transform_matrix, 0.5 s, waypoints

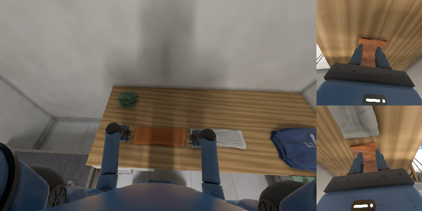R 427 -209 914, 25 14 -96, -97 2 -25, 36. L 436 226 914, 25 -15 -96, 97 2 25, 38. Base. Head 3 54. Camera 94 4 1758, 59 3 -81, 5 -100 0
right matrix: 0.018 -0.967 0.255 0.427 -0.989 0.019 0.143 -0.209 -0.143 -0.254 -0.956 0.914; gripper: 0.036
left matrix: 0.019 0.968 0.250 0.436 0.989 0.019 -0.150 0.226 -0.150 0.250 -0.957 0.914; gripper: 0.038
base: 0.000 0.000 0.000
head: 0.051 0.949

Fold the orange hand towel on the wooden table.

right matrix: 0.017 -0.968 0.249 0.431 -0.989 0.019 0.144 -0.209 -0.144 -0.249 -0.958 0.912
left matrix: 0.019 0.969 0.244 0.440 0.989 0.019 -0.149 0.226 -0.149 0.244 -0.958 0.912
base: 0.052 -0.001 -0.004
head: 0.050 0.950
